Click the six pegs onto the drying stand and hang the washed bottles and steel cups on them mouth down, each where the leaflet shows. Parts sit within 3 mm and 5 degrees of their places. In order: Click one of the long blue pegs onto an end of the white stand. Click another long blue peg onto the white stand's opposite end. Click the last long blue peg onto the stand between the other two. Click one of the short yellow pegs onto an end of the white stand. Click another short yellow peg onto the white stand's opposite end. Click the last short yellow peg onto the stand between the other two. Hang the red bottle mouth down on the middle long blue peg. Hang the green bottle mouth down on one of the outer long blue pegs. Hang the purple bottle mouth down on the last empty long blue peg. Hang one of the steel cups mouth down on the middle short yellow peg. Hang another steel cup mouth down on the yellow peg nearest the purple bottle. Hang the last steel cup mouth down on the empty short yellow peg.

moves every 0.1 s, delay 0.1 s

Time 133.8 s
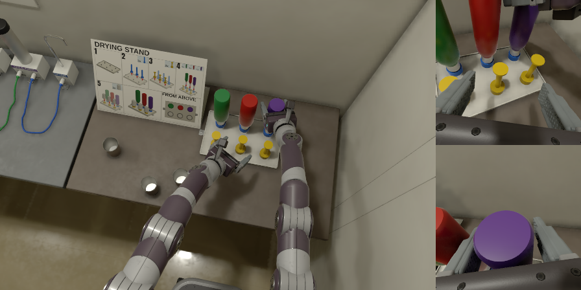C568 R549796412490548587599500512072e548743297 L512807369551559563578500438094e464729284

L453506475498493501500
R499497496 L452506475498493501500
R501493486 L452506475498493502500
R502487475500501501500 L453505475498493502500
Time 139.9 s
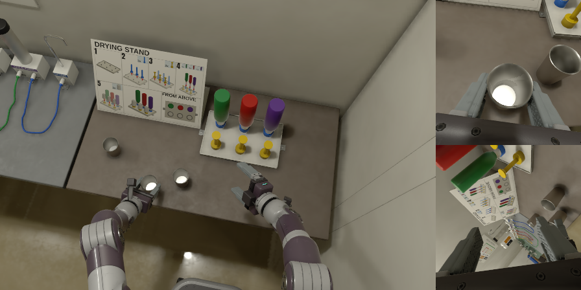C568 R517775338448551569485574434080e543693256 L444823347529567568594492468057e434722282

R509485496 L525460494486487479500
L531463494485485476500
R501498500 L536466495484485476500
L539468497484486476500
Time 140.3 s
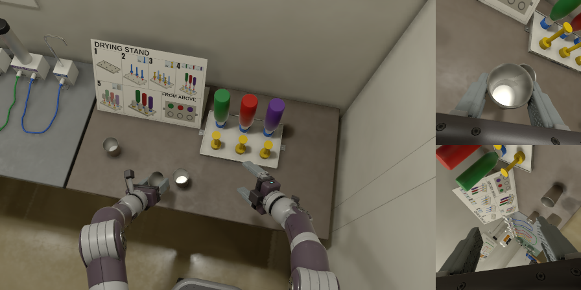C568 R519773338448552568485573433080e544691254 L457808345538570560590457494057e439706280

L541470499484486476500
L543472500485485475500
L544473501485485475500
L544473502484486475500
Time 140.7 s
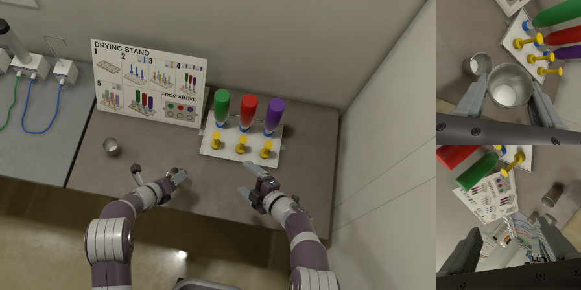C568 R519773338448552568485573433080e544691254 L475797345549568554568431524057e445698280

L544473503484486476500
L544472504484485476500
L541473504485486476500
L538475503486487478500
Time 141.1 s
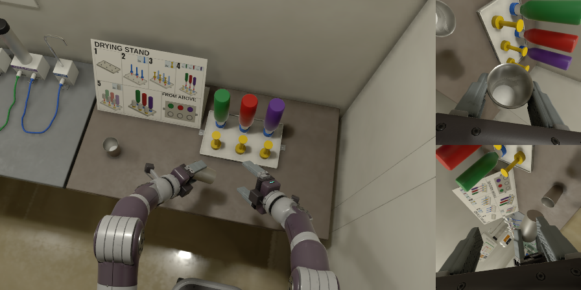C568 R519773338448552568485573433080e544691254 L490787347559563551539423550057e451693280

L532479502489489481500
L525483501491491485500
L517488501494494490500
hold
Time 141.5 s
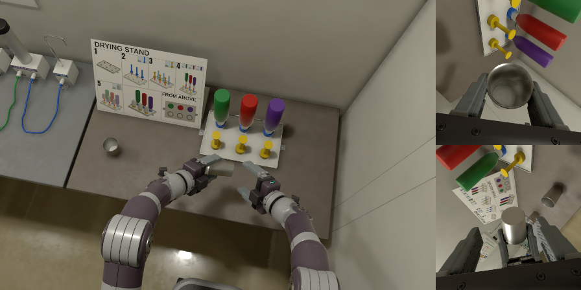C568 R519773338448552568485573433080e544691254 L501780348565557551515425564057e455691279

hold
hold
hold
R493504506500499500500
R486509513500499501500
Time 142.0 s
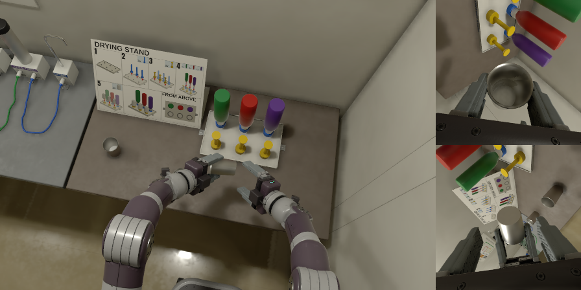C568 R518774339447552567486573433080e543692255 L502780348565556551514425564057e455691279

R481514518
R480515520
R482513517
R486509512
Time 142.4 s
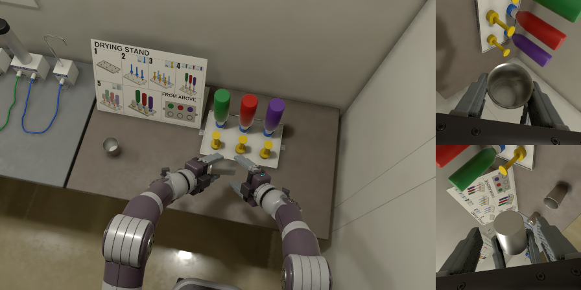C568 R510780347446552567486572432080e540697263 L502780348565556551514425565057e455691279

R492505506
hold
hold
hold
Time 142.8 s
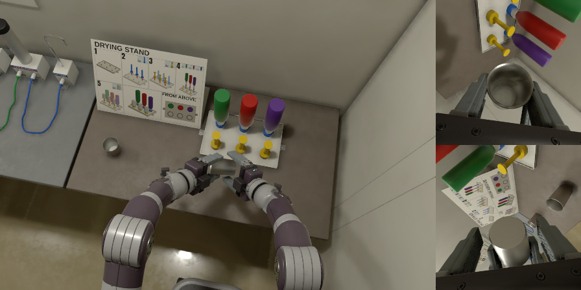C568 R508781349447552567485572433080e539699265 L502780348565556551514425564057e455691279

R500499499500500501460
R500499499500500501460
R500499499500500500460
R500499499500500499460
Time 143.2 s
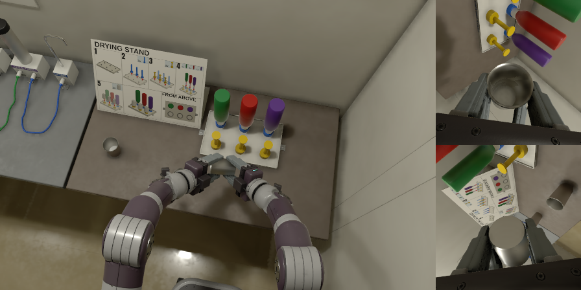C568 R508781349446551567485572433050e539699265 L502780348565556551514425565057e455691279

R500499499500500500490
R500499499500500500490
R500499499501500500490
hold
hold
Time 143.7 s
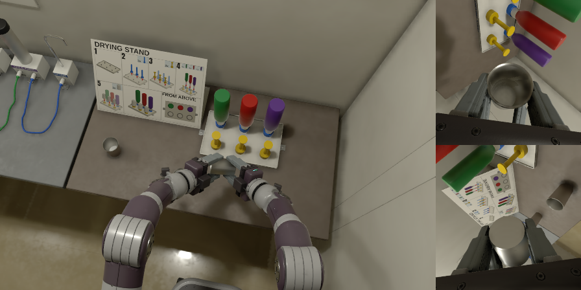C568 R508781349446551567485572433050e539699265 L502780348565556551514425564057e455691279

hold
hold
L500499499500500500523
hold
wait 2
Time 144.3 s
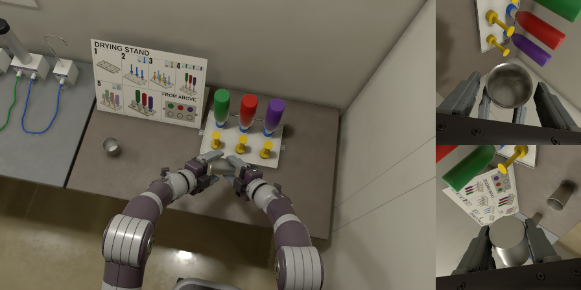C568 R508781349446551567485573433050e539699265 L502780348565556551514425564080e455691279

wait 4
R501500502501498497500 L495496496
R503502507504495491500 L485490490
R505504512508492485500 L470490489501501502500
R506505517512489480500 L456495492503503507500
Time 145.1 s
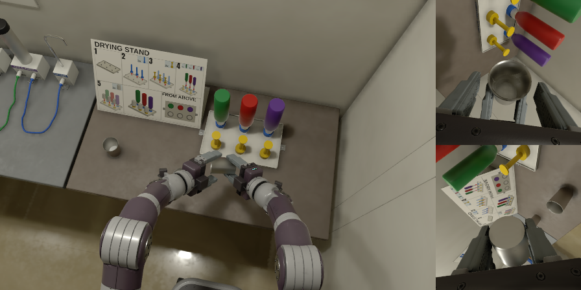C568 R509782351447553566495576435050e540700267 L497778346565556551515425564080e451688275

R507506520513487477500 L449505499507504512500
R508508521513487476500 L447514507510506518500
R508507521513488476500 L448521512511507521500
R508507521514488476500 L449523514512507522500
